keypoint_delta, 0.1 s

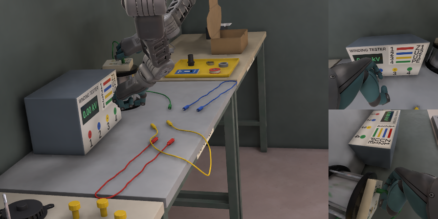R -207 448 2042, -60 50 63, -73 -1 -68, 0, tips 16 36 106, 18 57 108, 6 45 63, -10 44 56. L -157 532 1684, -1 88 48, 100 1 1, 11, tips 17 -28 106, 17 -66 108, 6 -43 75, -10 -40 66. Base. Camera 1422, -3 31 95, 100 9 0

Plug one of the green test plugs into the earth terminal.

R500498500504500503497500497t504520488i505480486m500500501r500500500 L501500500504499500495499499t500501499i500500500m500500500r501500500 B500500500
